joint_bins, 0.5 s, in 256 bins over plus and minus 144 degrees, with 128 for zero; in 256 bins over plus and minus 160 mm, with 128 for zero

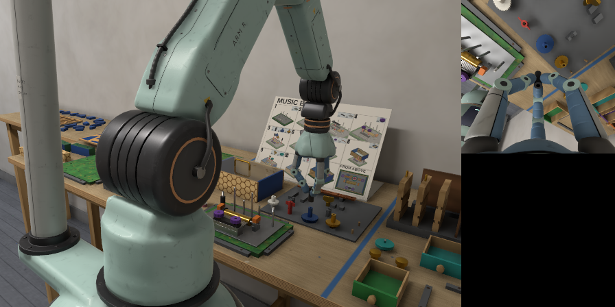R joints -1 29 108 -1 39 77, 480 11 117, 0 -1 -100, 25 -97 1, 9, tips 0 -12 146, 11 6 147, -11 6 147. Torso joints 322. Base. Camera -289 -337 466, 75 59 -30, 62 -78 1

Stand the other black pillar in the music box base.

121 122 137 127 125 123 0 128 128 128 128 128 128 128 128 128 128 128 128 128
